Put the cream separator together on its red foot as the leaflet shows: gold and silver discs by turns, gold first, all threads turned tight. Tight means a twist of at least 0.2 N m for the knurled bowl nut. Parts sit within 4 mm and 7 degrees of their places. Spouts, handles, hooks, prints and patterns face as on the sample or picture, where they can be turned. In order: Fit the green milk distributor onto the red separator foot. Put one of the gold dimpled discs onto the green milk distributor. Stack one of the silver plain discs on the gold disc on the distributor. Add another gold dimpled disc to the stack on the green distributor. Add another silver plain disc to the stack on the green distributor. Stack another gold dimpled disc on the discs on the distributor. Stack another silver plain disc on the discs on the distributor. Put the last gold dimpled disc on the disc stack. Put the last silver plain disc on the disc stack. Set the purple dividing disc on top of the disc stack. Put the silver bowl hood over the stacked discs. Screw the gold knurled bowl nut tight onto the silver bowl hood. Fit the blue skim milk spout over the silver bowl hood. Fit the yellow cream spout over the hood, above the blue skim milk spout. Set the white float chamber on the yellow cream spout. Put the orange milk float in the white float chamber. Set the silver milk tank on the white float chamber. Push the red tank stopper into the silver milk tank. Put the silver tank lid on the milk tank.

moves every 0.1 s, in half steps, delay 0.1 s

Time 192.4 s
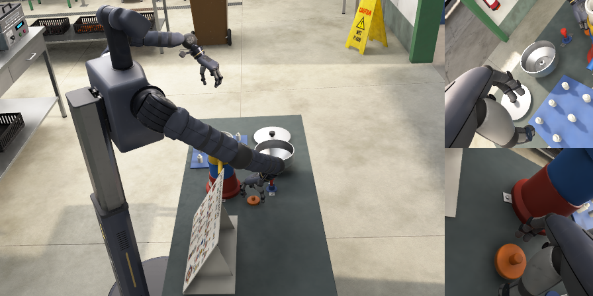C533 R511827643500600500415500553074t515501624i524590625m506591625r490540566l479539560e499730583 L469741755499600497410500543047t515485624i524422626m506422626r490460566l479461560e373677753

Rt500505500i500495500m500495500
Rt500505500i500495500m500495500
Rt500505500i500495500m500495500
Rt500505500i500495500m500495500
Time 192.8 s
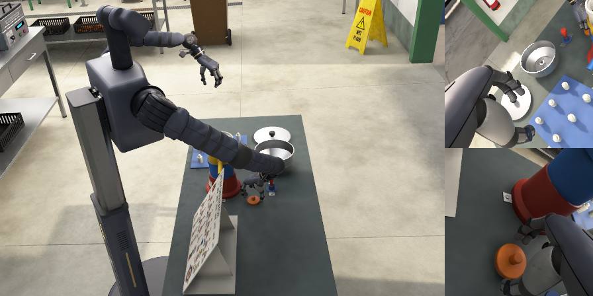C533 R511827643500600500415500553062t515507624i524584625m506585625r490540566l479539560e500730583 L469741755499600497410500543047t515485624i524422626m506422626r490460566l479461560e373677753

Rt500505500i500495500m500495500
Rt500505500i500495500m500495500
Rt500504500i500495500m500495500
Rt500504500i500495500m500495500
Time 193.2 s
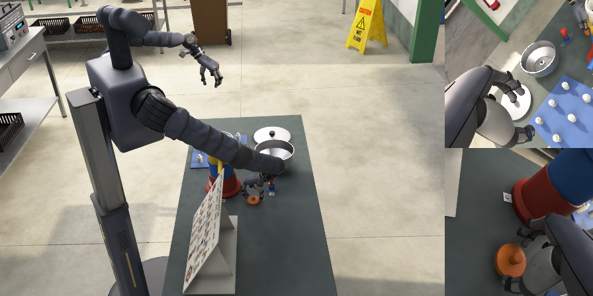C533 R511827643500600500415500553050t515513624i524578625m506579625r490540566l479539560e500729583 L469741755499600497410500543047t515485624i524422626m506422626r490460566l479461560e373677753

Rt500504500i500495500m500495500
Rt500504500i500495500m500496500
Rt500504500i500495500m500496500
Rt500504500i500495500m500496500
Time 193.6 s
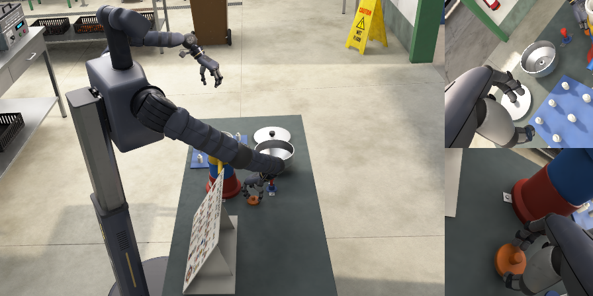C533 R511827643500600500415500553039t515518624i524571625m506573625r490540566l479539560e500729583 L469741755499600497410500543047t515485624i524422626m506422626r490460566l479461560e373677753

Rt500504500i500495500m500496500
Rt500504500i500495500m500496500
Rt500504500i500495500m500496500
Rt500504500i500495500m500496500
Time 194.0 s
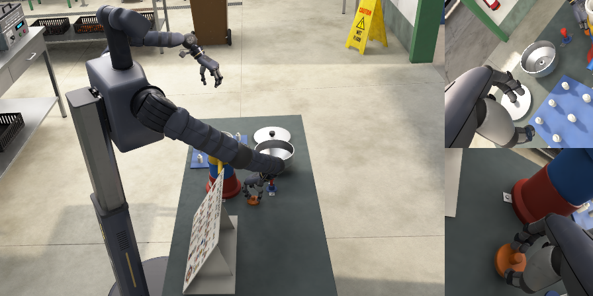C533 R511827643500600500415500553029t515523624i524565625m506568625r490540566l479539560e500729583 L469741755499600497410500543047t515485624i524422626m506422626r490460566l479461560e373677753

Rt500504500i500495500m500496500
Rt500505500i500495500m500496500
Rt500505500i500495500m500496500
Rt500505500m500496500
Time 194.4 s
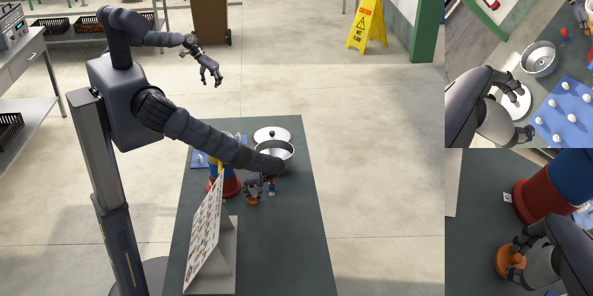C533 R511827643500600500415500553019t515527624i524559626m506563625r490540566l479539560e500729583 L469741755499600497410500543047t515485624i524422626m506422626r490460566l479461560e373677753

Rt500505500m500495500
Rt500505500m500495500
Rt500502499i500498499m500500499
Rt500507497i499496498m500498498r500500499l500501499
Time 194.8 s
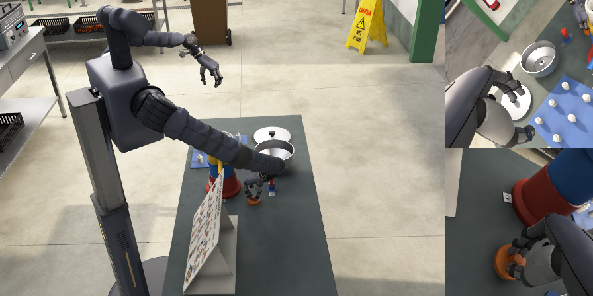C533 R511827643500600500415500553010t515532625i524556626m506559626r490540566l479539560e500729583 L469741755499600497410500543047t515485624i524422626m506422626r490460566l479461560e373677753

Rt501512496i499494498m500495497r500500497l501500497
Rl501500497
R500500500t500508498i499496499m500495498r500500497l501501497
Rr500500497l501500497
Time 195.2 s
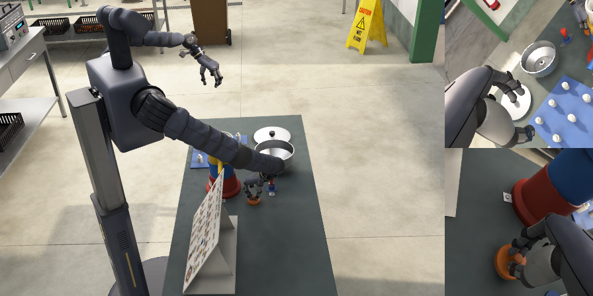C533 R511827643500600500415500553008t516534624i524554625m507559625r490540563l479539557e500729583 L469741755499600497410500543047t515485624i524422626m506422626r490460566l479461560e373677753

R500486500m499495498l500500498
R500460500r500500497l500500498
R502432499500502500500e536460452
R500412497500508500500t501508498r500501497l500501498e541448441
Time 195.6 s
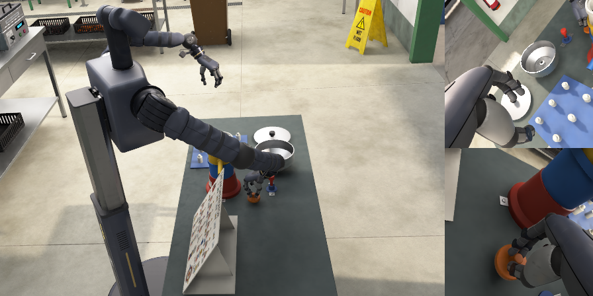C533 R511819643500600500415500553008t515533624i524554625m506559625r490540559l479540554e504725577 L469741755499600497410500543047t515485624i524422626m506422626r490460566l479461560e373677753

R499400498500514500500e537442437
R499396498500516500500t501510497i499496498m500495498l500501498e531444441
R498396501498516501500t500509497r499501498e526444448
R498396501498516501500t500510497l500501499e520446454
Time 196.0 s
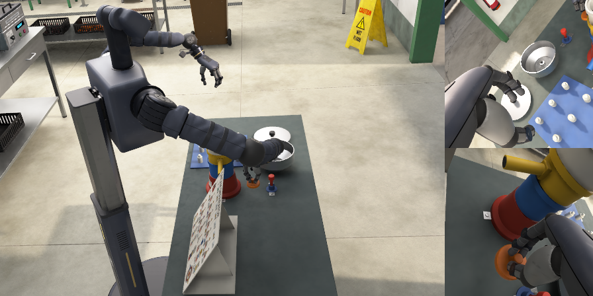C533 R511800643501600500421501561008t516534624i524554625m506559625r491541557l479541552e509716567 L469741755499600497410500543047t515485624i524422626m506422626r490460566l479461560e373677753

R494396505501518502500t500508498i499496499r499501499l500501499e517446459
R490396510501518502500t501510497r500502499
R481400515498516501500t500508498i499497499
R471402522498516501500m500496498
